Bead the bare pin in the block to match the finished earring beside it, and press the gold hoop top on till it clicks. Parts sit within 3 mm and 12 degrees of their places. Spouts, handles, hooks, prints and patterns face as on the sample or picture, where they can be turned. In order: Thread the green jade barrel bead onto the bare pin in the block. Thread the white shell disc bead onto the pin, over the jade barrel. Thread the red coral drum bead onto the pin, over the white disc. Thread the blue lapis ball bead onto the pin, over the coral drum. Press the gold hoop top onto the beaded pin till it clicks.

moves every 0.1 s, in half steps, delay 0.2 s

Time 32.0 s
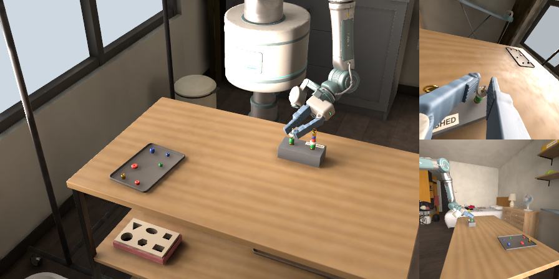C535 R555730587425546453443491582019e591610644

R500508503
R500508503
R500506503
R500496503
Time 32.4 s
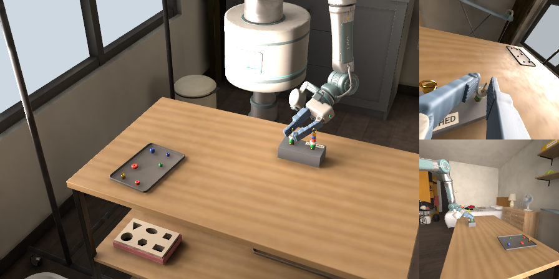C535 R555732587424545453443491582019e592612644

R499496502
hold
hold
hold
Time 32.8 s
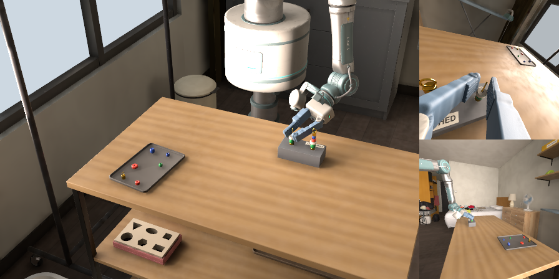C535 R555732587425546453443491582019e592612644

hold
R500498503500500500507
hold
hold
hold
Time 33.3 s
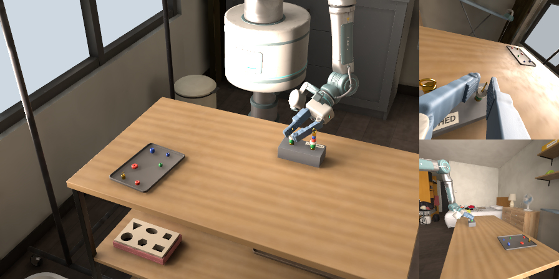C535 R555732587425546453443491582026e592612644

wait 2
R497484503
R496470505499500502492
R487450503
R474438497
